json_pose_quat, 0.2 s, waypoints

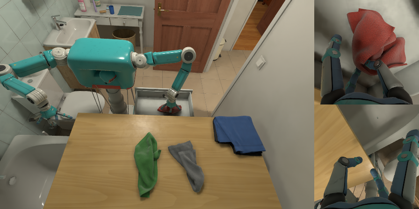R 445 -241 1000, 17 4 -98, -95 -25 -17, 31, tips 0 -22 123, 96 0 109, 0 22 123, -96 0 108. L 170 515 785, 3 0 -100, -100 0 -3, 3, tips 0 -2 121, 75 0 122, 0 -18 122, -85 0 118. Base. Camera 883 376 1881, -57 2 -82, -3 100 4
{"right": {"position": [0.445, -0.241, 1.000], "rotation": [0.067, -0.787, 0.610, -0.057], "gripper": 0.031, "thumb": [0.000, -0.022, 0.123], "index": [0.096, 0.000, 0.109], "middle": [0.000, 0.022, 0.123], "ring": [-0.096, 0.000, 0.108]}, "left": {"position": [0.170, 0.515, 0.785], "rotation": [0.010, -0.708, 0.707, -0.008], "gripper": 0.003, "thumb": [0.000, -0.002, 0.121], "index": [0.075, 0.000, 0.122], "middle": [0.000, -0.018, 0.122], "ring": [-0.085, 0.000, 0.118]}, "base": [0.000, 0.000, 0.000]}

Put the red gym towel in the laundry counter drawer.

{"right": {"gripper": 0.030}, "left": {"position": [0.177, 0.516, 0.780], "rotation": [0.015, -0.708, 0.706, -0.009], "gripper": 0.000, "thumb": [0.000, -0.023, 0.102], "index": [0.076, 0.000, 0.122], "middle": [0.000, 0.018, 0.095]}}
